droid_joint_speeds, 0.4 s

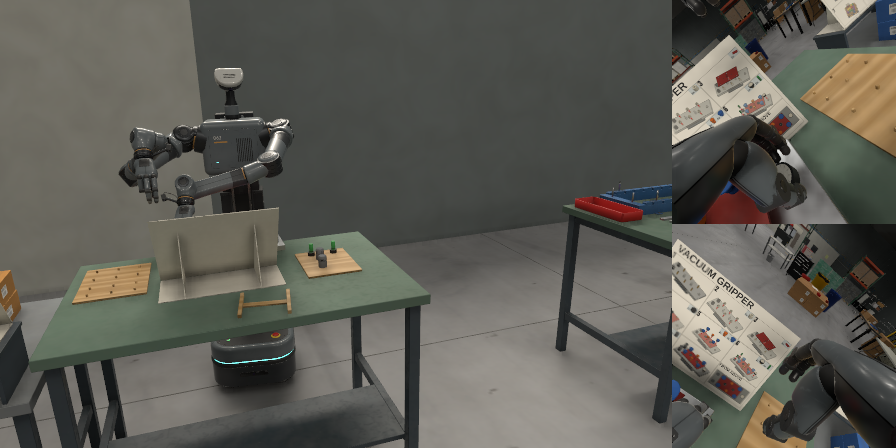R joints 42 50 -19 104 50 -86 27, 651 -255 301, 1 1 -100, 99 17 1, 61, tips 17 8 124, 27 85 125, 6 85 125, -13 40 67. L joints 73 6 -84 76 34 -77 95, 564 -193 101, 0 -1 -100, -100 -1 0, 44, tips 23 -15 124, 26 -76 124, 6 -75 124, -13 -40 67. Torso joints 706. Base. Camera 2416 173 692, -95 12 -29, 13 99 -4

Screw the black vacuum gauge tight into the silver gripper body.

[0.00, 0.00, 0.00, 0.00, 0.00, 0.01, 0.00, 0.37, 0.000, 0.000, 0.000, 0.000, 0.000, 0.000, 0.000, 0.000, 0.000, 0.000, 0.000, 0.000, -0.09, 0.18, 0.00, 0.33, -0.09, -0.12, 0.07, 0.57, -0.010, -0.004, -0.002, 0.000, 0.000, 0.000, 0.000, 0.000, 0.000, 0.000, 0.000, 0.000, 0.000, 0.000, 0.000, 0.005]
